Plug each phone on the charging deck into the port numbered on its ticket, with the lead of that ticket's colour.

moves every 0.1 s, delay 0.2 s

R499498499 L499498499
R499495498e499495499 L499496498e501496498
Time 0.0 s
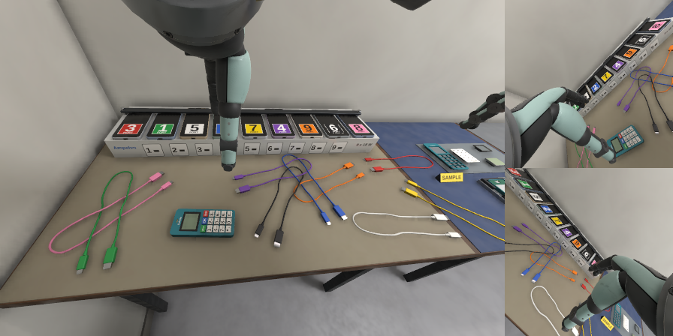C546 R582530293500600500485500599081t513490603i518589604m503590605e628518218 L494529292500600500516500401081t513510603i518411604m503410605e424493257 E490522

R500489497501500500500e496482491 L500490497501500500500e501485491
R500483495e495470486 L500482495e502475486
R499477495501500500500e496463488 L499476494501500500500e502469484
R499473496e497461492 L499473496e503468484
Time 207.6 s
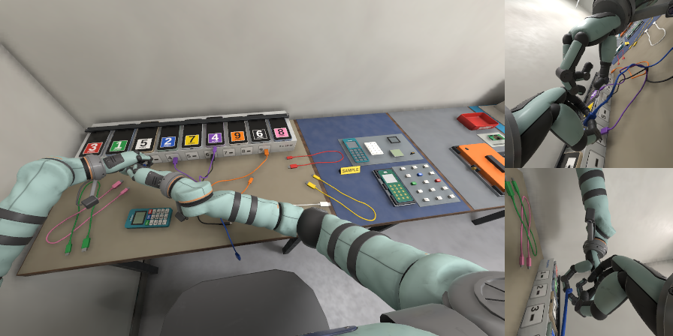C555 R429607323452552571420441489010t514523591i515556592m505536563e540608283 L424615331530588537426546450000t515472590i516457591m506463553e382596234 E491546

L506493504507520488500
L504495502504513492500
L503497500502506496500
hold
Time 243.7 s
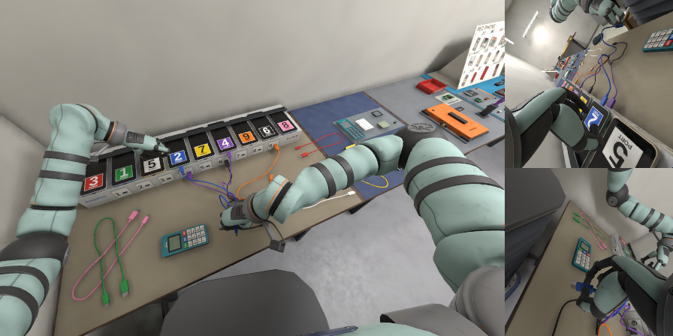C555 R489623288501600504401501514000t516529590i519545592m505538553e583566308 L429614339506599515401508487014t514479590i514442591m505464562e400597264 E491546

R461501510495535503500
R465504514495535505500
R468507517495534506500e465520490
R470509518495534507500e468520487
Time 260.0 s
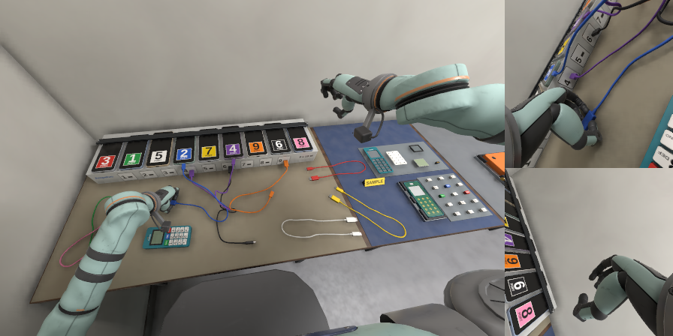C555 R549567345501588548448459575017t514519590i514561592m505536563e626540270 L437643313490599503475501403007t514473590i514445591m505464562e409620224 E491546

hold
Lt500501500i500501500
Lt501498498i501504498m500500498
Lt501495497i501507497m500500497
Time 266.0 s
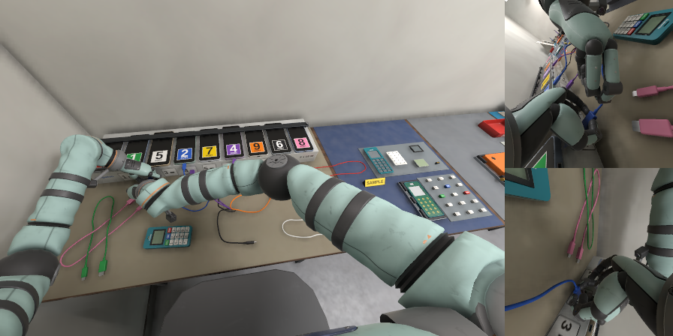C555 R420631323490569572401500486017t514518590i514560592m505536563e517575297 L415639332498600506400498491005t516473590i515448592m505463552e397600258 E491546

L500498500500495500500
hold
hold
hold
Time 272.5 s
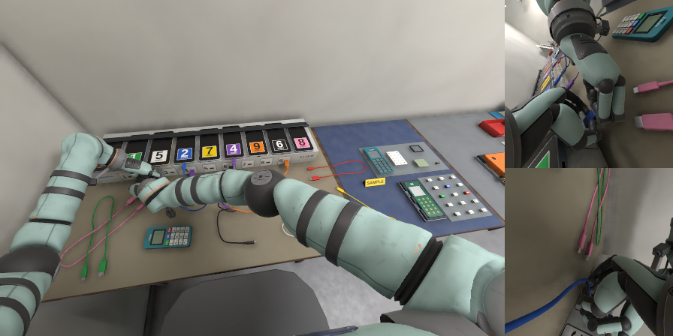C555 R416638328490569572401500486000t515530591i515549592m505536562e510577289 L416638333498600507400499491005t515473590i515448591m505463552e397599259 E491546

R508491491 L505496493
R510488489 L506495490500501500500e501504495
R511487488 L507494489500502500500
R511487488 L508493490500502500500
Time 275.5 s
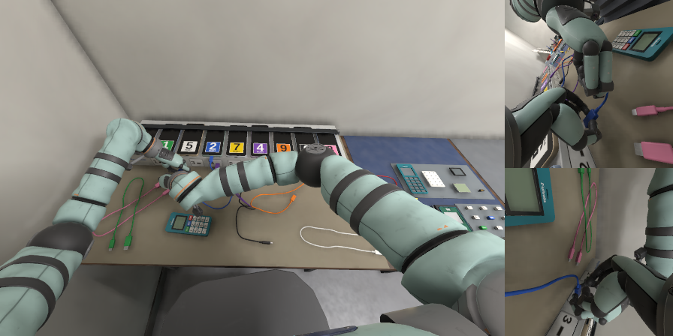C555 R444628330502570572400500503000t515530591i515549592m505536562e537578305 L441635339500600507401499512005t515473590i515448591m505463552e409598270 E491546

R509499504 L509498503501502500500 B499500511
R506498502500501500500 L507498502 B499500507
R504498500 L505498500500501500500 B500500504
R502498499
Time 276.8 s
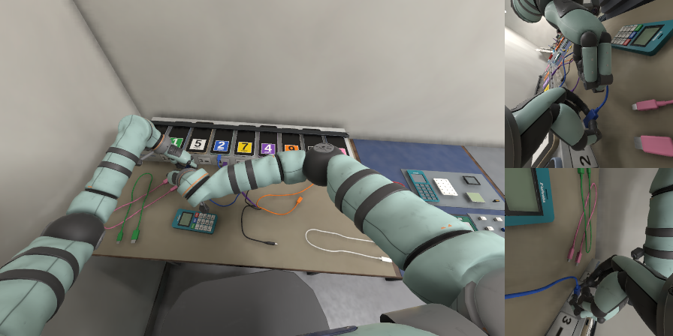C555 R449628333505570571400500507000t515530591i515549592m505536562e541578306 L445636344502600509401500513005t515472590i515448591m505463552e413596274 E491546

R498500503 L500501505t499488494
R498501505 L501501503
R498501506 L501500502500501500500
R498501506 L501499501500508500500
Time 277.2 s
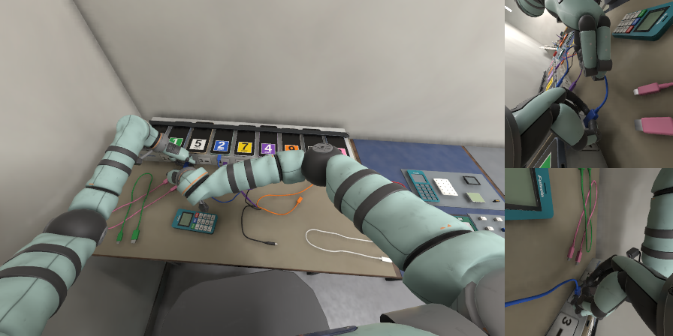C555 R448628334505570571400501507000t515530591i515549592m505536562e540578306 L443638348503599512401502510005t515472590i515448591m505463552e415595276 E491546

R498502505 L502498500501511500500
R498502505 L502498501501495500500
R498501504501500501500 L501498501500479500500
R499500503 L500498501500493500500
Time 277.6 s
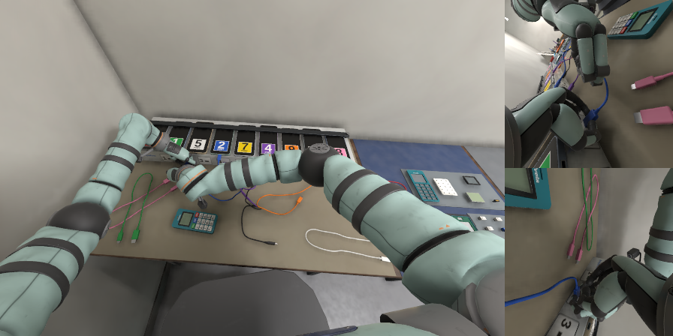C555 R447630337505570571400501507000t515530591i515549592m505536562e538578306 L444638349505599512402502519005t514472590i515448591m505463552e417593279 E491546

R500500502 L501498501500513500500
L502498502500510500500
L502498502500498500500
R501498499 L501497501500495500500
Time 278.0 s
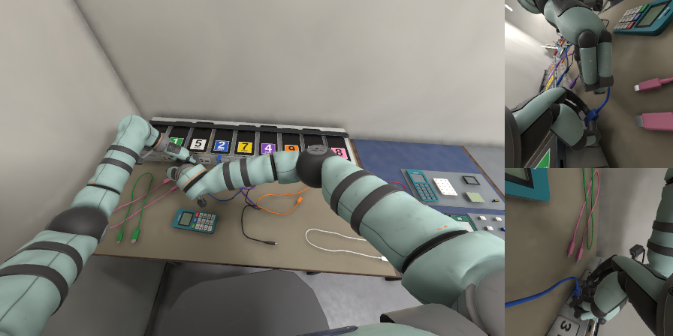C555 R446631339505569572400500507000t515530591i515549592m505536562e537578305 L443638350504599513401502513005t514472590i515448591m505463552e416594278 E491546

hold
hold
hold
hold
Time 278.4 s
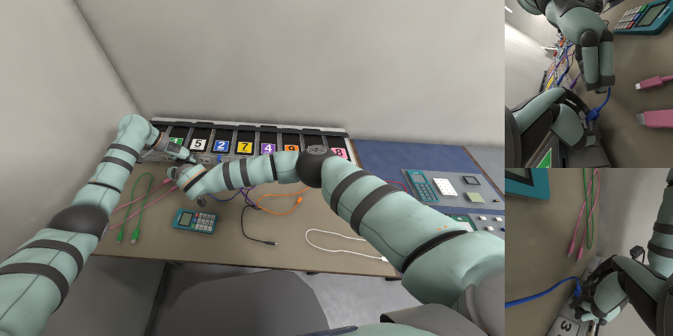C555 R446631339505569572400500507000t515530591i515549592m505536562e537578305 L443638350504599513401503510005t514472590i515448591m505463552e416594278 E491546

R498503504
R495508508
R494511509
R495511509
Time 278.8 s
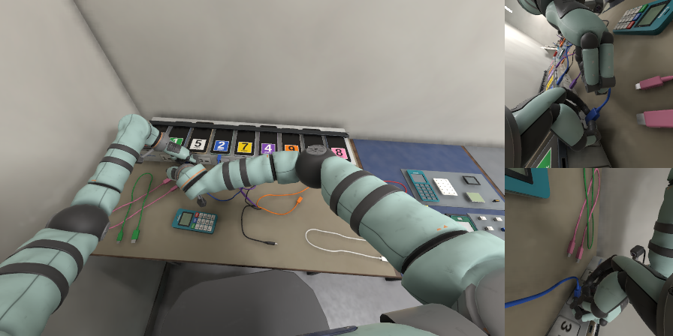C555 R445631340505569572400500507000t515530591i515549592m505536562e536579305 L443638350504599513401503510005t514472590i515448591m505463552e416594278 E491546

R498509508
R500507505
R501504502
Ri500499500
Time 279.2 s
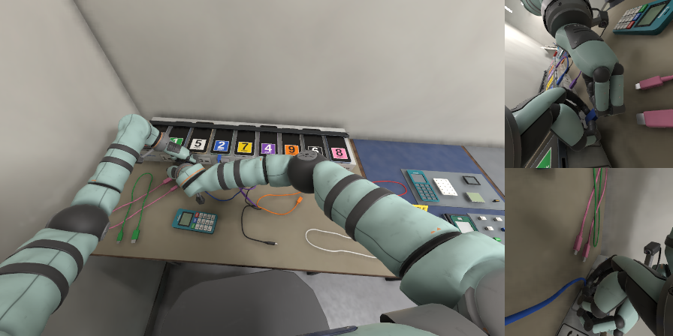C555 R443637344505569572400500507000t515530591i515549592m505536562e532580303 L443638350504599513401503510005t514472590i515448591m505463552e416594278 E491546

Lt502488494
hold
hold
R501498500
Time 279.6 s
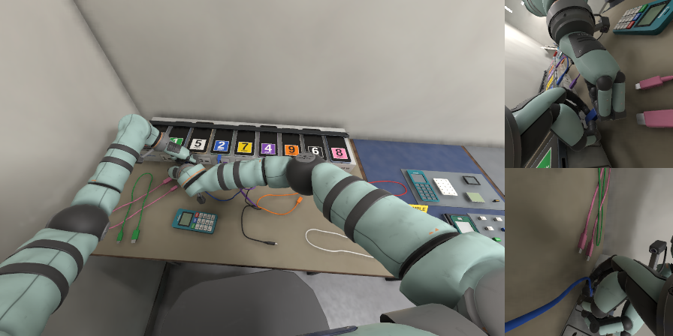C555 R443638345505569572400500507000t515530591i515548592m505536562e532581302 L443638350504599513401503510005t514472590i515448591m505463552e416594278 E491546

R501498501
R501498502
R501498504
R502499505500501500500
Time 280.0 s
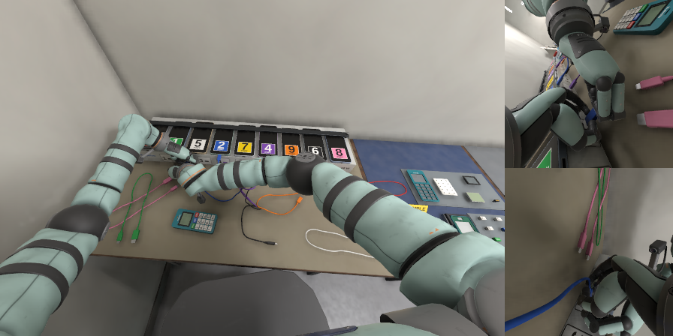C555 R443638345505569572400500507000t515530591i515548592m505536562e532581302 L443638350504599513401503510005t515472590i515448591m505463552e416594278 E491546

R503499508t499501500 L501498500
R504499510
R505499512i500501500 L502498501
R506499514501501499500t496499501 L502498502
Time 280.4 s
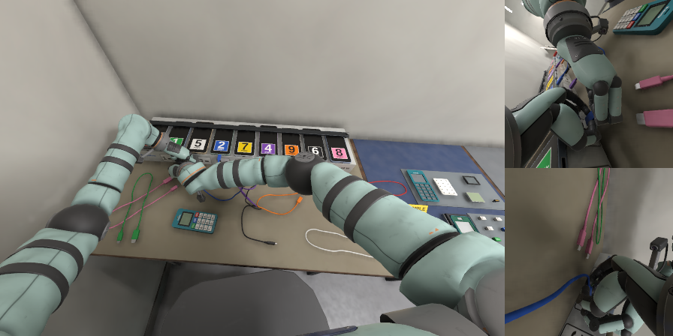C555 R443638346505569572400500507000t517531590i515548592m505536562e531580302 L443638350504599513401503510005t514473591i515448592m505463552e416594278 E491546

R506499514t495498502 L502498503
R506500514t496499501i500499500
R507501513501501500500t497504499i501494498m500500498 L502499503
R507501513t497508497i501490496m500500497
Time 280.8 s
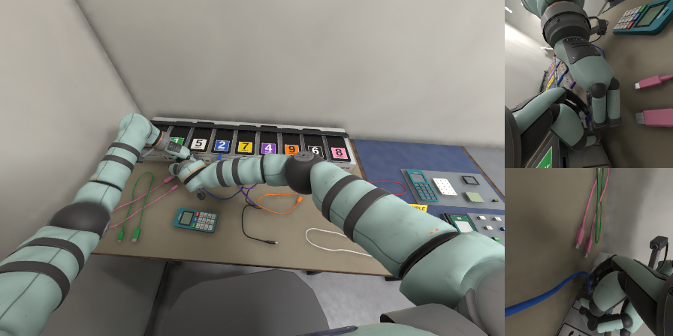C555 R443638348505569572400500507000t519533588i516548590m505536562e531580303 L444638352504599513401503511005t514473591i515448592m505463552e417593280 E491546

R506501511
R506501510m500500497
R507500509m500500497
hold
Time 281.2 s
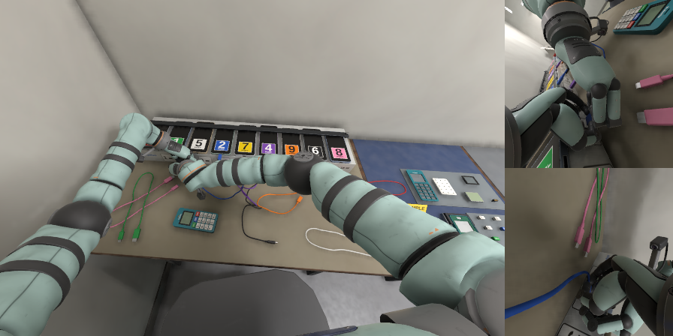C555 R443638349505569572400500507000t519535587i516547589m505537560e531580303 L444638352504599513401503511005t514473591i515448591m505463552e418592281 E491546

hold
Rm500500497
hold
hold
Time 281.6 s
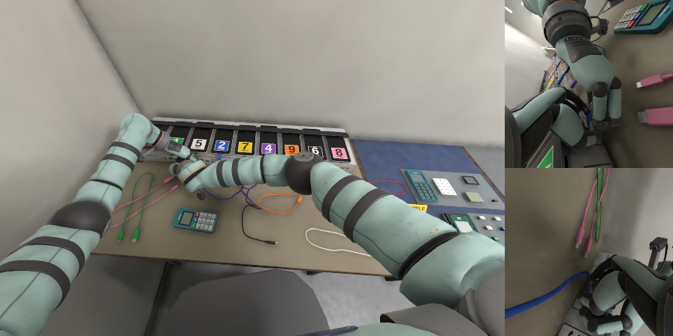C555 R443637348505569572400500507000t519535587i516547589m505537557e531580303 L444638352504599513401503511005t515473591i515448591m505463552e417593280 E491546

Rm500501498
hold
R507501511 L502499502t502485492i502512493
R507501513t498507497i502490496 Li502513493
R507501514
Rm500500499 L502499503
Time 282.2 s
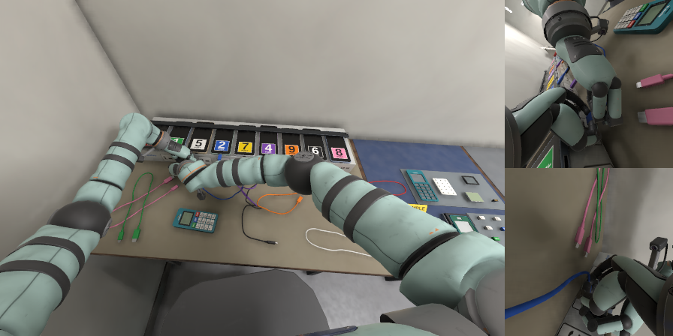C555 R443638348505569572400500507000t519535587i516547589m505538553e531580303 L444638352504599513401503511005t515473591i515448591m505463552e418592280 E491546

Rt497507498 L502499504
L502499504
hold
hold
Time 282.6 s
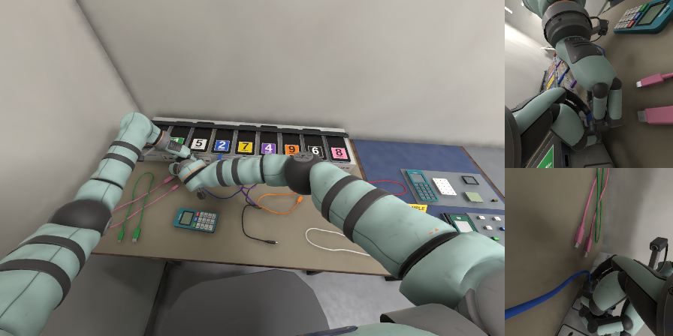C554 R442638349505569572400500507000t519535586i516547588m505538553e531580303 L444638353504599513401503511005t515473591i515448592m505463552e418592281 E491546

R508501511
R508501509
L502499502
R507500509 L502499500
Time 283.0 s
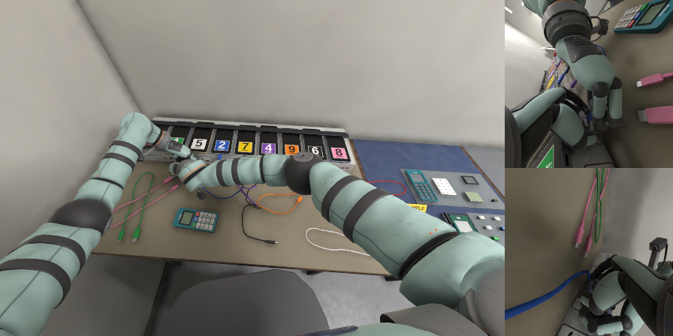C554 R443638349505569572400500507000t519535586i516547588m505538552e531580303 L444638353504599513401503511005t515473591i515448592m505463552e418592282 E491546

hold
hold
R506500508500501500500 L502499500
R505500506t496501500i500496499m500500503
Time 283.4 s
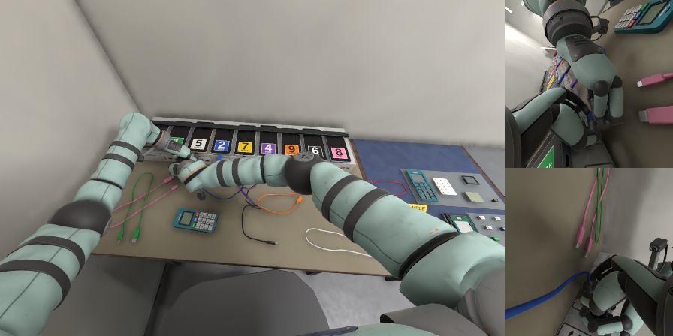C555 R443638348505569572400500507000t519535587i516547589m505538552e531580303 L444638352504599513401503511005t515473591i515448592m505463552e418592280 E491546

R503500504t496490503i499506502m500498506e497496501
R501499501t495484503i498513502m500499506e496496500
Rt495483504i498515503 L501498499
R502498501t494484503i498512501m500501505 L500498498
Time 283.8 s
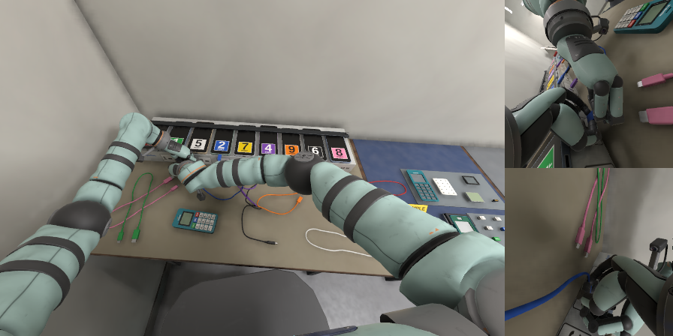C555 R442638347505569572400500507000t519534587i516547589m505537555e531580303 L444638352504599513401503511005t515473591i515448592m505463552e417592280 E491546

R503495499500500500500t494488502i500504500 L500498498500500500500
R505492496t493491502 Lt500488494i502512493
R506488487t499500500i500499500 Lt500490495i502510494
R508485482t502504500 Lt500489495i502511494
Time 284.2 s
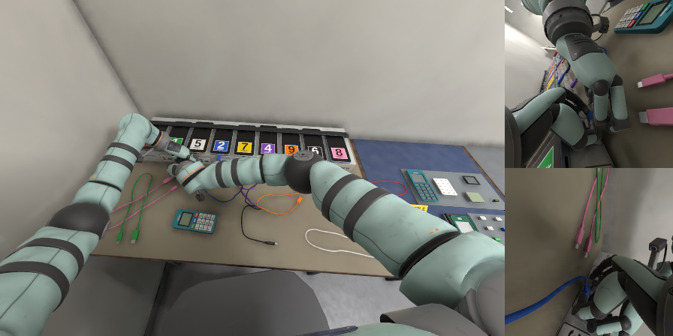C555 R442637346506569572400500508021t514516591i514562591m505537561e531579302 L443638351504599513401503511004t516472590i515448592m505463552e416593278 E491546

R508486484 Lt500490495i502510494
R506489488 Lt499494497i501506497
R504494493
R502497497t500501500
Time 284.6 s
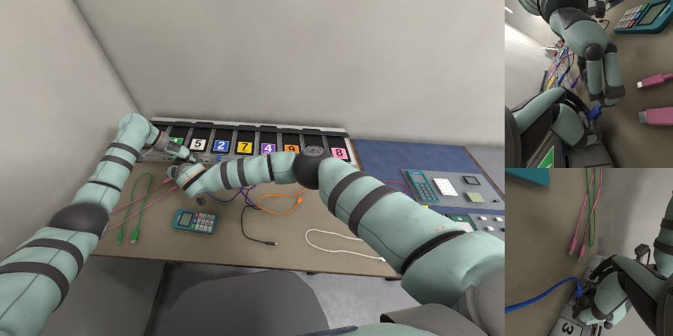C555 R445632340505569572400500508020t513516591i514561591m505537562e536579304 L443638351504599513401503511004t516472591i515448592m505463552e416593278 E491546

hold
hold
hold
hold
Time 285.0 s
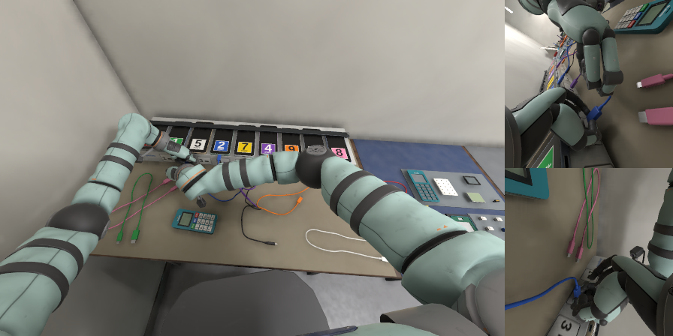C555 R446631339505569572400500508019t514518591i514561591m505537562e537578305 L443638351504599513401503511005t515473591i515448592m505463552e416593278 E491546

R502498497 L501498498
R503497495 L501497496
R505495493 L502497493
R506493491 L503496490
R506492489 L505495488500501500500
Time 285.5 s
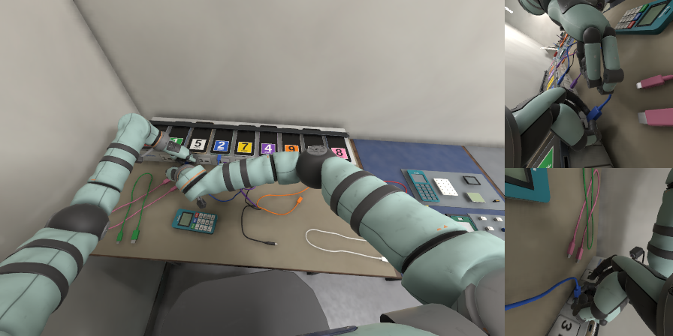C555 R446630338505569572400500508018t514518591i514561591m505537562e537579305 L443638350504599513401503511005t515473590i515448592m505463552e416594277 E491546

R506493489 L506494487
R505495492 L506494488500501500500
R504496495 L506494490
L505495493499501500500
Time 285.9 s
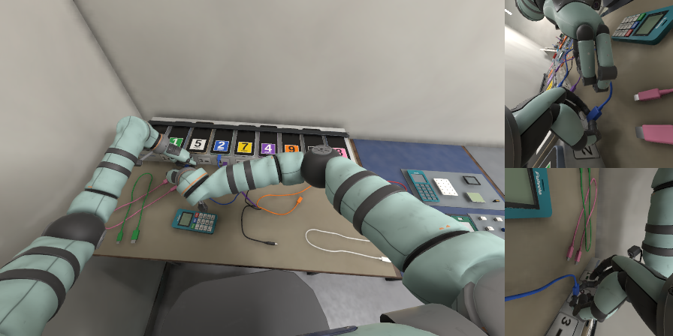C555 R448628334505569572400500508018t514518591i514561591m505537562e540579305 L445636346504599513401503511005t515473590i515448592m505463552e413597274 E491546

L504497495
L502497497500501500500
L501498498
hold
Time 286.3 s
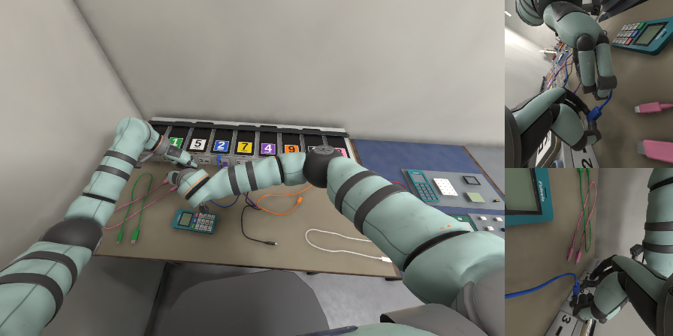C555 R449627333505569572400500508018t514518591i514561591m505537562e541579305 L447635343504599512401503513005t515473590i515448592m505463552e412598272 E491546

hold
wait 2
R498502500t500502500i500498501
R496506502t501504500i501495501
R494509504i501495500
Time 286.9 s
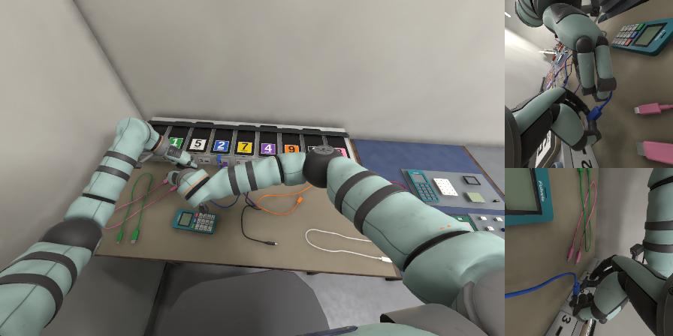C555 R449627333505569572400500508018t514518591i514561591m505537562e541579305 L447635342504599512401503513005t515473590i515448592m505463552e412598272 E491546

R494510506t501504500i501495500e491499497
R497510507i500494500
R500507507500499500500t500502500i500495500
R501504504t500502500i501495500
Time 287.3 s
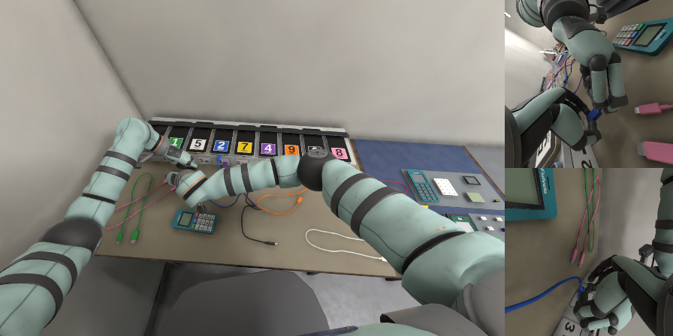C555 R446632335506569572400500508012t515522591i515556592m505537562e538580304 L447635342504599513401503513005t515473590i515448592m505463552e412598272 E491546

R501501502t500502500i501494500
Rt500503500
Rt500503500
Rt500504500
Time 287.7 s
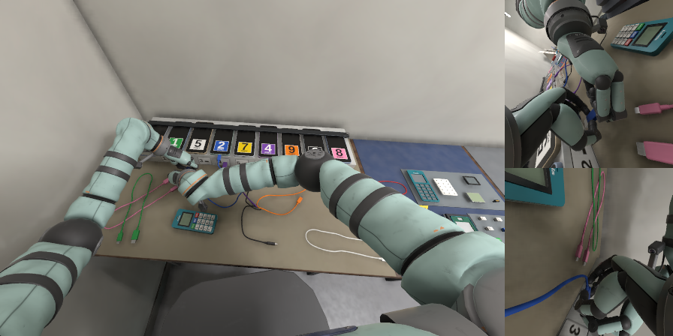C555 R446635337505569572400500507006t515524591i515550592m505537562e537580304 L447635342504599512401503513005t515473590i515448592m505463552e412598272 E491546

hold
Rt500502498i500496498
Rt500505497i501493497m500500498
Rt501508496i502490495m500500497
